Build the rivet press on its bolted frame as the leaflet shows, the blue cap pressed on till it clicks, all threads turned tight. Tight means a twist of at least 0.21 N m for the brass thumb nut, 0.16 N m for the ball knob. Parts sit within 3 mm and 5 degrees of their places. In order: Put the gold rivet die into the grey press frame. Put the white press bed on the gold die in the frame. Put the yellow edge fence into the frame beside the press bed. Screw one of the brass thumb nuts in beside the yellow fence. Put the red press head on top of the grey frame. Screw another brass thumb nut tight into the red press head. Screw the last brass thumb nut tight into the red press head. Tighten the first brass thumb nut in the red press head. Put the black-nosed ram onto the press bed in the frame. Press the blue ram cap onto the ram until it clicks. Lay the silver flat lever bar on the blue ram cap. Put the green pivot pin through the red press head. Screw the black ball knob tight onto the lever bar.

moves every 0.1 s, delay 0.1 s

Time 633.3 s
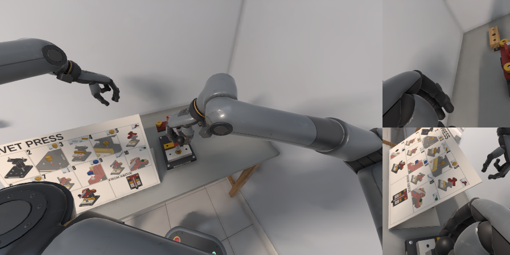C547 R490589316499600500410499543024t516527623i525568624m506567625r487541558e598559283 L416578359499600499445499416019t517471623i525435624m506435625r487460566e383524254 E514546

R498499500500552500500r500501501
R498499500501549500500t501504499
R499499500501532500500t500502500i500499500m500499500r500499500
R500499500501509499500t500499500i500501499m500501500r500499499
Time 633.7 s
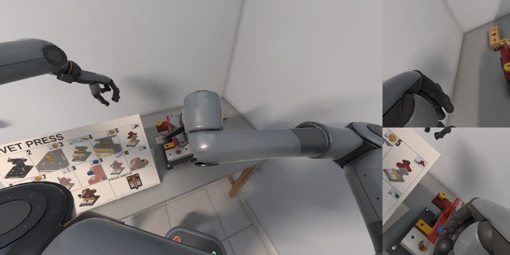C547 R490589316498600499470500595025t516526623i525568625m506567624r487542559e588558289 L416578359499600499445499416019t517471623i525435624m506435625r487460566e383524254 E514546

R502500500500481499500t500499500i500502500m500502500
R502500500500459500500t500499500i500503500m500503500
R502500500500449500500t500498500i500503500m500503500
R502500500500447500500t500497500i500503500m500504500
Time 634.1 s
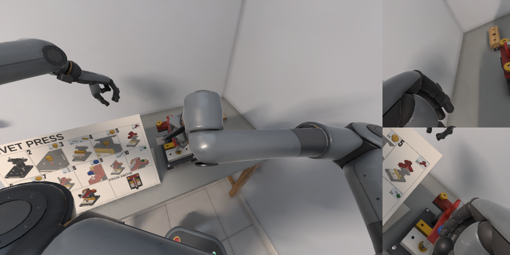C547 R490589316499600499446500584028t516525624i526570625m506569624r487541558e593559286 L416578359499600499445499416019t517471623i525435624m506435625r487460566e383524254 E514546

R501500501500447500500t500497500
R500499502500447501500
R500499501500447501500t500498500r500500502
R500499501500447501500r500499505
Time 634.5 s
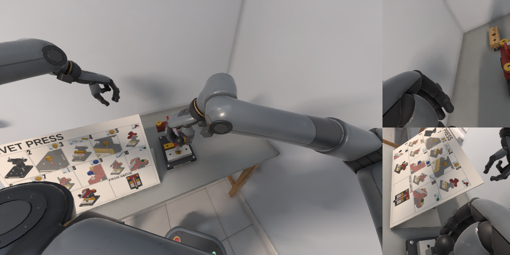C547 R490590316500600500403500522034t516522624i526573625m506573624r487541558e598559284 L416578359499600499445499416019t517471623i525435624m506435625r487460566e383524254 E514546

R500500501499447500500t501499500r500499506
R499500501499447500500r500499506
R499500500500447500500
R499500500500452500500t500503500i500497500m500497500r500500503
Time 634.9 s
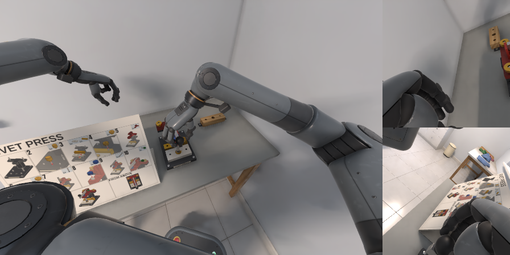C547 R490590317499600500415499447036t517521624i526573625m506573624r487540564e585560290 L416578359499600499445499416019t517471623i525435624m506435625r487460566e383524253 E514546

R500500500500470499500t500505500i500495500m500495500
Rt500505500
Ri500498500m500499500
R501500500500504500500t501513497i500494498m500495498r500501498e505497499
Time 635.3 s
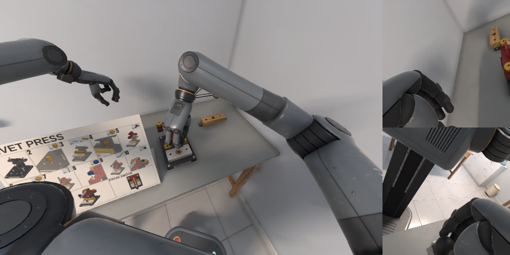C547 R490590317499600500448499414028t517525624i526569625m506569624r487540566e573559295 L416578359499600499445499416019t517471623i525435624m506435625r487460566e383524253 E514546

R500500500500522500500t501514496i500493498r500500497
R500500499500542499500t501509498i500496499m500497499
R502499499500551500500t502509498i500495499m500496499r500500497
R502499499501552501500t502510497i499493498m500495498r500500497
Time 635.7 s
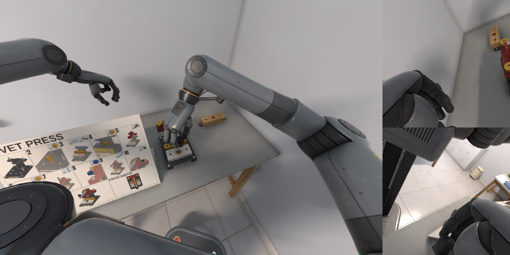C547 R490590317500600500424500435024t516528623i525569624m506568624r487540564e581560292 L416578359499600499445499416019t517471623i525435624m506435625r487460566e383524253 E514546

R501499499501552501500t502512497m500494498
R499499499500552501500t502513496i499492498r500500497
R499499498500552501500t502514496
R499499498500552500500t503516496i499490498m500492498r500501497
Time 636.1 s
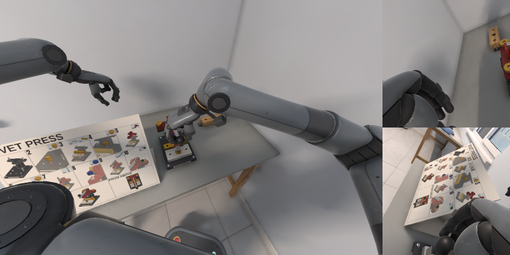C547 R490590317500600500400500507024t516528623i525568624m506568624r487540561e596558284 L416578359499600499445499416019t517471623i525435624m506435625r487460566e383524254 E514546

R499499499500552500500
R499499499501552501500
R498499499501552500500t502515496i499492498m500494498r500501498
R498499500501549500500t502510498i500495499m500496499r500501499
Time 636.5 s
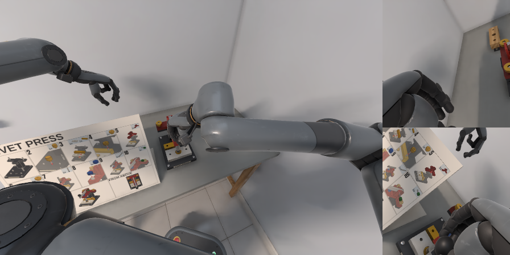C547 R490590316499600499433500574023t517527623i525568624m506567624r487541558e597555284 L416578359499600499445499416019t517471623i525435624m506435625r487460566e383524254 E514546

R499498500501531500500t500503500i500498500m500499500
R500499500501509500500t500499500i500501500m500501500r500499501
R501499500500481499500t500499500i500501500m500501500
R502499500500459499500t500499500i500502500m500502500
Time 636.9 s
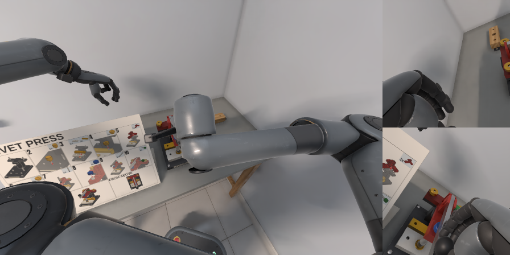C547 R490589316498600500472500596026t516526624i525568625m506568624r487542557e589554289 L416578359499600499445499416019t517471623i525435624m506435625r487460566e383524253 E514546

R503500501500449500500t500498500i500502500m500503500
R502500501500447500500t500497500i500503500m500503500
R501500501500447500500i500503500
R500499501500448501500
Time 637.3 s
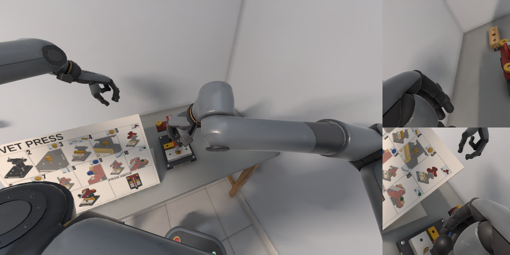C547 R490590316500600500418500557031t516524624i526572625m506571624r487541558e598556283 L416578359499600499445499416019t517471623i525435624m506435625r487460566e382524254 E514546

R500499501500447501500t500498500i500500499r500500501
R500500501500447500500i500499500m500501500r500499504
R500500501499448500500r500499506
R499499500499448500500m500501500
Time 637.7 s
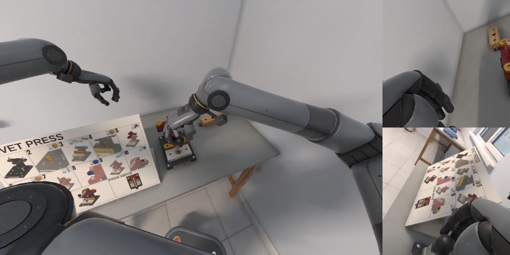C547 R490590317499600501403499474035t516522623i526573624m506572624r487540560e590558288 L416578359499600499445499416019t517471623i525435624m506435625r487460566e382524253 E514546

R499500500500447500500
R499500500500451500500t500503500i500497500m500497500r500500504e457494516
R500500500500469499500t500505500i499495500m500495500
hold
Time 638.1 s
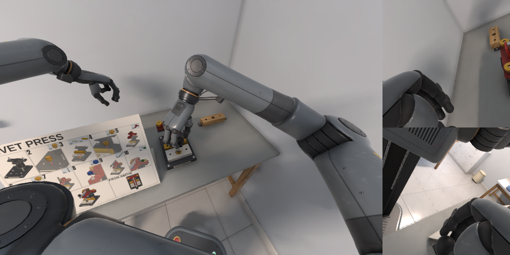C547 R490590317498600500440499420034t516522623i526572625m506572624r487540564e576558294 L416578359499600499445499416019t517471623i525435624m506435625r487460566e383524253 E514546

Rt501504499i500497499m500499499r500501500
Rt501512497i500494498m500496498r500500498
Rt502520494i499491497m500492497r500500497
Rt502522493i499489497m500491497r500500497
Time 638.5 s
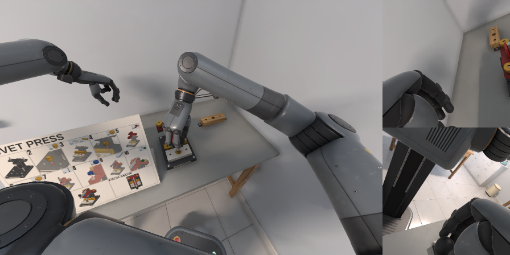C547 R490590317499600500448499414026t517526623i525569624m506568624r487540566e573557295 L416578359499600499445499416019t517471623i525435624m506435625r487460566e382524254 E514546

Rt503521493i499489497m500491497r500500497
Rt503522493i499487497m500490496r500500497
R500498500t503520494i499488497m500490497r500500497
Rt502519494r500500497
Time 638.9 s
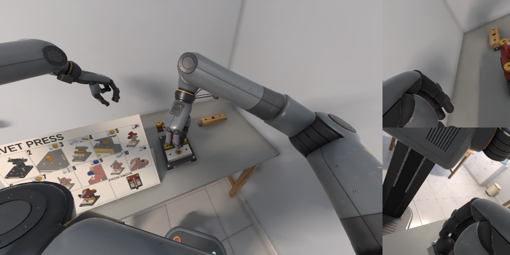C547 R490591317499600500448500415023t516528623i525568624m506567624r487540562e574557295 L416578359499600499445499416019t517471623i525435624m506435625r487460566e383524253 E514546

Rt502517496i499490498m500492498r500500497
R500499499t502514496i499492498m500494498
Rt502512497i499493498r500501498
Rt501510498i500494499m500496499
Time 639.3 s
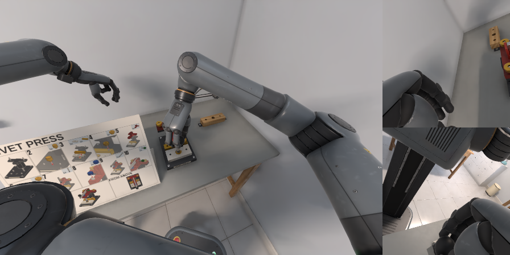C547 R490590317499600500448500415024t516528623i525568624m506567624r487540559e574557295 L416578359499600499445499416019t517471623i525435624m506435625r487460566e383524253 E514546

Rt501508498i500495499
R500499499500512500500t501507498m500497499r500501499
R500499499500533500500t501507499i500496499
R501499499500547500500t501506499m500498499r500501499
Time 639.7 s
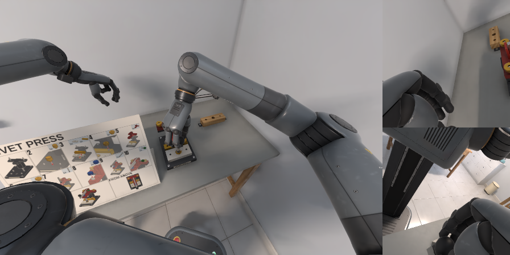C547 R490590317500600500442500418025t516527623i525568625m506567624r487541558e575558294 L416578359499600499445499416019t517471623i525435624m506435625r487460566e383524253 E514546

R502499499500551501500t501507499m500497499r500501499e544498481
R501499499500552501500
R500499499500553501500
R499499498500553500500
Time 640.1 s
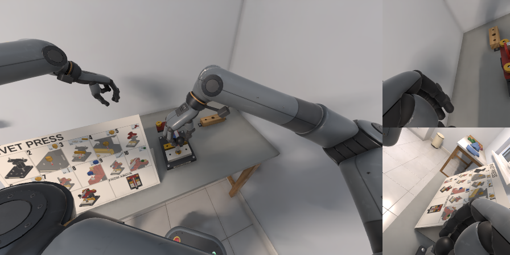C547 R490590317500600500403500477025t516527623i525568625m506568624r486543556e592557287 L416578359499600499445499416019t517471623i525435624m506435625r487460566e382524254 E514546

R499499498501552500500
R499499498501551501500t502506498m500497499
R499499499501552501500i500497499
R499499500500553500500t502506499
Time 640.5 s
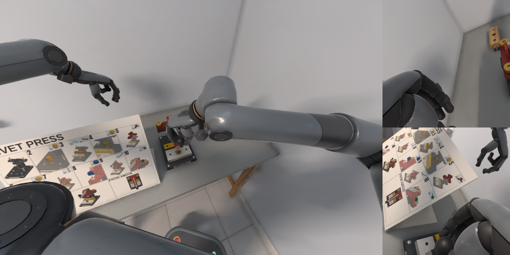C547 R490590316499600499414500552025t516527623i525568625m506568624r486543556e599552283 L416578359499600499445499416019t517471623i525435624m506435625r487460566e383524254 E514546

R498499499500552500500t502508499i500495499m500496499
R498499499501541500500t501504500i500498500m500498500
R499498500502521500500t500500499i500499500m500500501
R501499500501495500500t500499500i500501500m500501500
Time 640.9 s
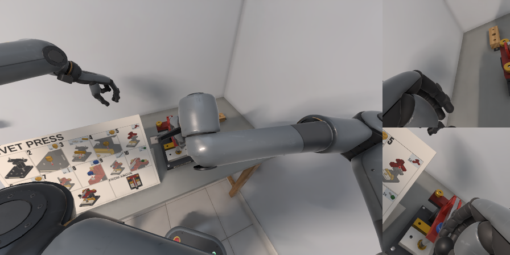C547 R490590315498600499469501595025t516527623i525568625m506568624r486543556e590551289 L416578359499600499445499416019t517471623i525435624m506435625r487460566e383524253 E514546

R502499500500469499500t500498500i500502500m500502500
R502499500500453499500t500498500i500502500m500503499
R502500501500447500500t500497500i500503500m500503500
R501500501500447500500
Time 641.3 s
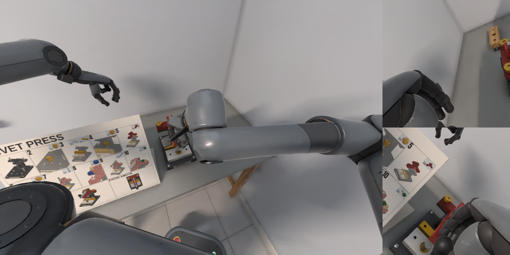C547 R490590316499600500438500579030t516524623i526571625m506570625r486543556e596552285 L416578359499600499445499416019t517471623i525435624m506435625r487460566e382524254 E514546

R501500501500449501500
R500500501500449501500m500501500r500499502
R500499501500449500500t500499500r500499505
R500499501499448500500m500501500r500498506
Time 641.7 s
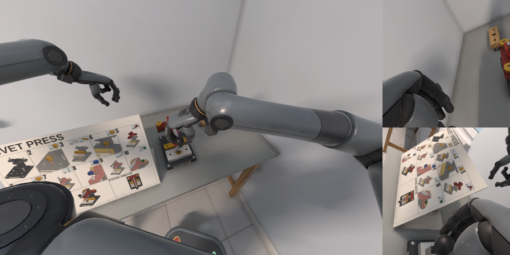C547 R490590316499600500401499514034t516522623i526573625m506572625r486543557e598553284 L416578359499600499445499416019t517471623i525435624m506435625r487460566e383524254 E514546

R499500501499448500500r500499505
R499500500500447500500r500499504
R499500500500447500500t501499500
R500500500500457499500t501505500i499495500m500495500r500500504
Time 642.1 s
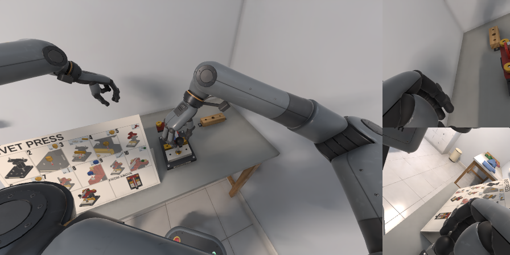C547 R490590317499600500420499441035t516522623i526573625m506573625r487541563e584557291 L416578359499600499445499416019t517471623i525435624m506435625r487460566e383524253 E514546

R500500500500478499500t501504500r500500503e479494507
Rt500504500i500495500m500495500
Ri500498499m500499499
R501500500500511500500t501511497i500494498m500495498r500500498
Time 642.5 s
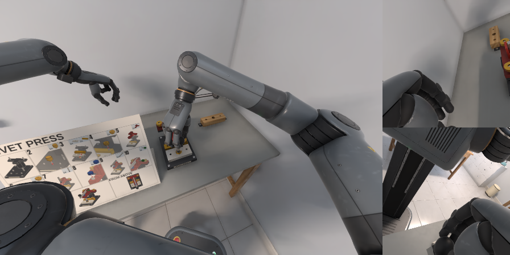C547 R490590317499600499448499414028t517525623i526569625m506568625r487540567e574555295 L416578359499600499445499416019t517471623i525435624m506435625r487460566e383524253 E514546

R501500500500531500500t502521494i499491497m500492496r500500497
R501500500501546500500t503522493i499490497m500490496
R502499499501551500500i499489497m500489496r500500497
R501499499500552500500t503520494r500500497e541489480
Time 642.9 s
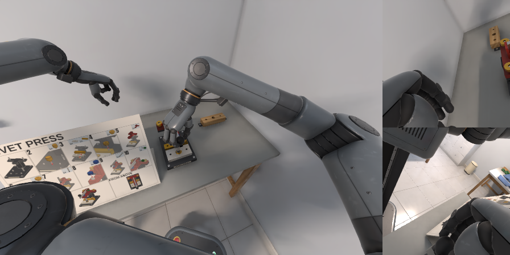C547 R490590317499600500419500441023t516528623i525568624m506567624r487540564e584556291 L416578359499600499445499416019t517471623i525435624m506435625r487460566e383524253 E514546

R500499499500553501500t503519494m500490497
R499499499500552501500t503518495i499490498m500491497r500500497
R499499498500550501500t503516495i499491498m500492497
R499499498500550501500t502514497i499492499m500493498r500500497e507495496
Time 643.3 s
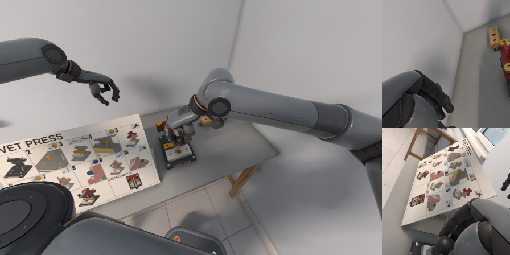C547 R490590317500600500401500514023t516528623i525567624m506567624r487541561e598551284 L416578359499600499445499416019t517471623i525435624m506435625r487460566e383524254 E514546

R499499498501551500500t502512497i499493498m500494498r500501497
R498499499501552500500t502510498i500494499m500495499
R498499499501552500500t502509498i500495499m500496499
R498499499501545501500t501505499i500497500m500498500
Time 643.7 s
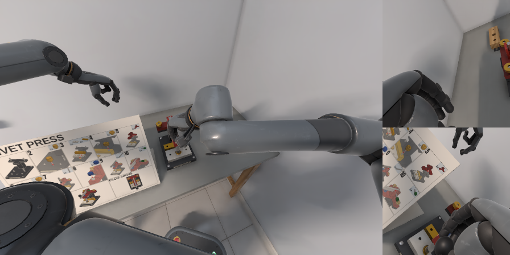C547 R490590316499600499437500578024t516527623i525567624m506567624r487541558e596550285 L416579359499600499445499417019t517471623i525435624m506435625r487460566e382524254 E514546

R499499500501525500500t500501500i500499500m500499500r500500501
R501499500501501499500t500499500i500501500m500501500
R502499500500474500500t500499500e519500489 Le501500500
R502500500500455500500t500499500i500502500m500502500
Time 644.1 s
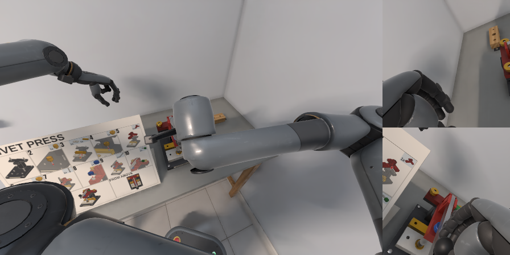C547 R490590316499600500470500595027t516525623i525568625m506568625r487541558e590549289 L416579359499600499445499416019t517471623i525435624m506435625r487460566e383524254 E514546

R502500500500448500500t500498500i500502500m500503500
R501499501500447500500t500497500i500504500m500504500
R500499501500448500500m500502499
R500499501500450501500
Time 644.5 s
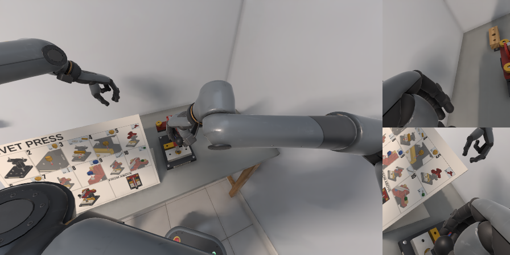C547 R490590316500600500415500552032t517524623i526572625m506571625r487542558e599549283 L416578359499600499445499416019t517471623i525435624m506435625r487460566e383523254 E514546

R500500501499449501500t500498500i500500499r500499503
R500500501499448500500i500499500m500501501r500499505
R499499501500447500500m500501501r500499506
R499499500500447500500r500500505
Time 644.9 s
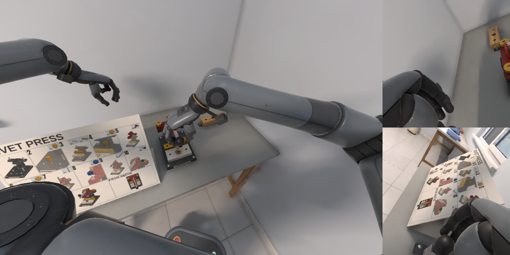C547 R490590317499600500402499480035t517521623i526573624m506572624r487541561e593553287 L416578359499600499445499416019t517471623i525435624m506435625r487460566e383523254 E514546

R499500500500447500500r500500504e456500519
R500500500500454500500t500504500i500496500m500496500
R500500500500474499500t500505500i499494500m500495500
R500500500500492499500m500495500
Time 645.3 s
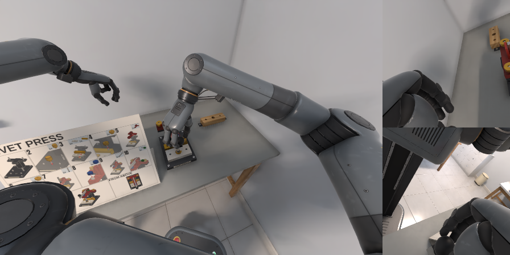C547 R490590317498600500442499418034t517521623i526572625m506572625r487540566e577554294 L416578359499600499445499416019t517471623i525435624m506435625r487460566e383523253 E514546

Rt501504499i500497499m500498499
Rt501512497i500494498m500495498r500500497
Rt501510497i500495498m500496498
Rt501509498r500500497
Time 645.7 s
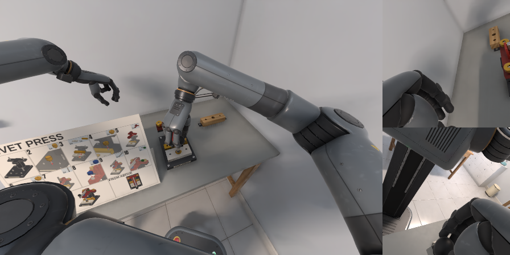C547 R490590317499600500448499414025t517526623i525568624m506568624r487540566e574554295 L416578359499600499445499416019t517471623i525435624m506435625r487460566e383523254 E514546

R500499500500507500500t501511497i500494498m500495498r500500497
R501499499500526500500i499493498r500500497
R502499499500544500500t502513497i499492498m500493498
R502499499500551500500t502515496i499491498r500500497e545495481
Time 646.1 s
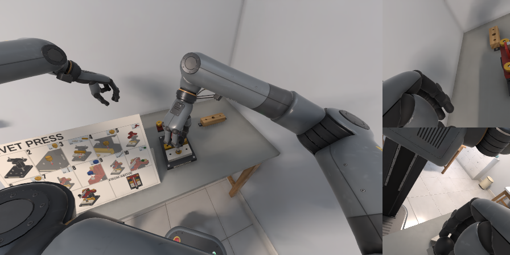C547 R490590317499600500434499424024t516527622i525567624m506567624r487540562e579554293 L416578359499600499445499416019t517471623i525435624m506435625r487460566e383523253 E514546

R501499499500553500500t503517495i499490498m500492497 Le499502500
R500499498500552500500t503519495i499490498m500491497r500501497
R499499498501552501500t503517495
R499500498501551501500t503516496i499491498m500493498r500501498e518489487
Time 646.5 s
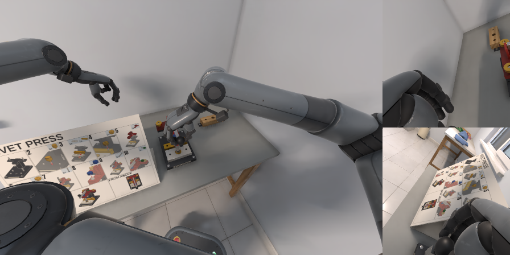C547 R490590317500600500400500491023t516528623i525567624m506567624r487541559e595551286 L416578359499600499445499416019t517471623i525435624m506435625r487460566e382524254 E514546

R499500498500550501500t503512497i499493498m500494498r500501499e506508496
R499499499500551501500t503510498i500494499m500495499r500501499
R499499499500552501500t503508499i500495499m500496499r500501499
R498499498501552500500t502507499i500496499m500497499
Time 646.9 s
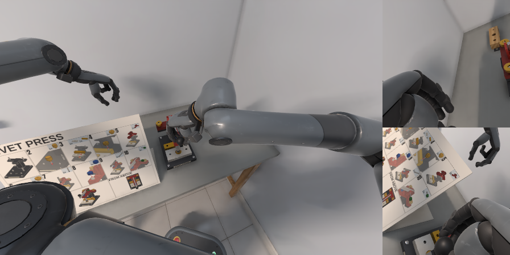C547 R490590316499600499421500561023t516527623i525567624m506567624r487542557e599550283 L416578359499600499445499416019t517471623i525435624m506435625r487460566e382524253 E514546

R498500499501548500500t501504499i500497499m500498499
R499500499501529500500t500501500i500499500m500499500
R500499500501506499500t500499500i500501500m500501500r500500501
R501500500500479499500t500499500
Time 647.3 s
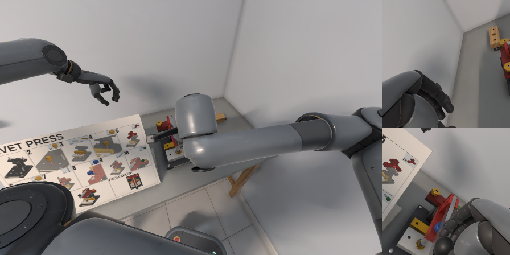C547 R490590316498600499472500596025t516527623i525568625m506568624r486543556e590549289 L416578359499600499445499416019t517471623i525435624m506435625r487460566e383524253 E514546

R502500500500458500500t500498500i500502500m500502500e528503483 Le500500501
R503500500500449500500t500498500i500502500m500502500
R502500500500447500500t500496500i500504500m500504500
R500499501500448501500t500497500
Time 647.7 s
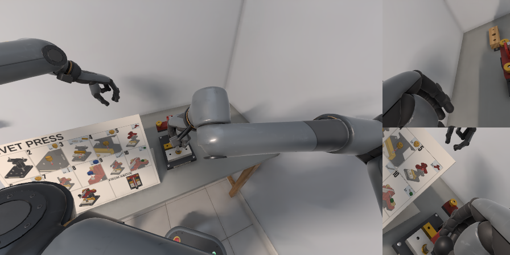C547 R490590316500600499429500571029t516524623i526571625m506570625r486543557e597550284 L416578359499600499445499416019t517471623i525435624m506435625r487460566e382524254 E514546

R500499502500449501500i500502500
R500499501500449501500r500499503
R500500501499449500500t500499500r500499505
R500500501500448500500i500499500r500499505
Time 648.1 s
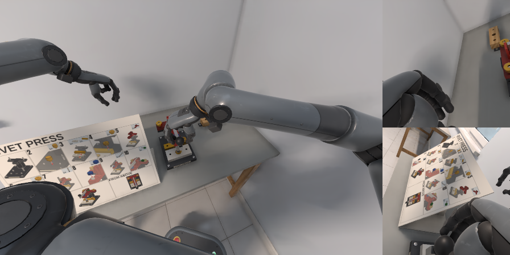C547 R490590316499600500400499502035t516522623i526573625m506573625r487542558e597552284 L416578359499600499445499416019t517471623i525435624m506435625r487460566e383524254 E514546

R500500501500447500500r500499505
R499500500500447500500r500499505
R499500500500451499500t501502500i500497500m500497500r500499504e455496517
R500500500500469499500t501504500i499494500m500495500
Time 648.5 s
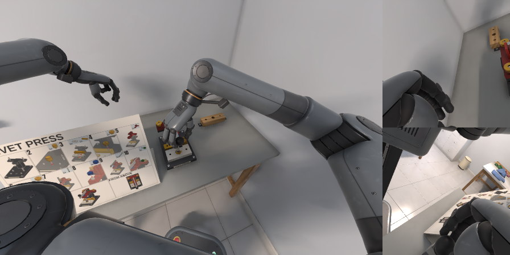C547 R490590317498600500427499432035t516521623i526573625m506573625r487541564e581556292 L416578359499600499445499416019t517471623i525435624m506435625r487460566e383524253 E514546

hold
Rt500504500i500497500m500497500
R501500500500504499500t500506499i500496499m500498499r500500499
R500500500500522499500t501514497i499493498m500495498r500500497
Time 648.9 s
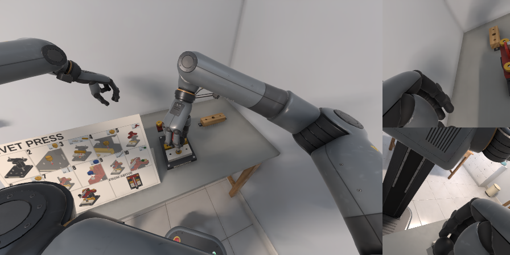C547 R490590317499600500448499415028t517524623i525568625m506568625r487540567e574554295 L416578359499600499445499416019t517471623i525435624m506435625r487460566e383524254 E514546

R500500500500542500500t501510497i500494498m500496498
R502499499500550501500t502510497r500500497
R503499499500552501500t502510497i499493498m500496498r500500497e542492480
R501499499500553500500t503512497m500495498r500500497 Le500500500
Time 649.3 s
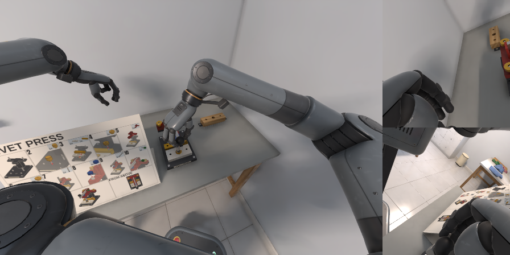C547 R490590317500600500413500450025t516526623i525568624m506567624r487540564e587555290 L416578359499600499445499416019t517471623i525435624m506435625r487460566e383524253 E514546

R499499499500552500500t503516496i499491498m500493498r500500497e529482482
R498499498501551501500t503518495i499490497r500500497e520489486
R499500497501550501500t503520495i499488497m500491498e508507494
R499499498500551501500t503519495r500501498
